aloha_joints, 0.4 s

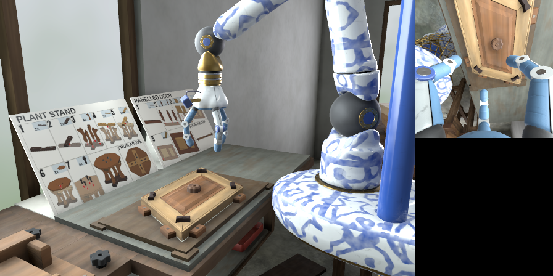R joints -48 5 -22 121 2 54 56, 374 155 994, 1 0 -100, 85 -53 1, 85, tips 0 -50 147, 43 25 147, -44 25 147. Torso joints 514. Base. Camera -140 848 1209, 59 -78 -23, -80 -60 -1
[-0.831, 0.093, -0.389, 2.114, 0.042, 0.934, 0.980, 0.60, 0.000, -0.050, 0.147, 0.043, 0.025, 0.147, -0.044, 0.025, 0.147, 0.514, 0.000, 0.000, 0.000]

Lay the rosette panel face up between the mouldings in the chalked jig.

[-0.833, 0.069, -0.387, 2.144, 0.029, 0.934, 0.991, 0.60, 0.000, -0.051, 0.147, 0.044, 0.026, 0.147, -0.044, 0.026, 0.147, 0.514, 0.000, 0.000, 0.000]
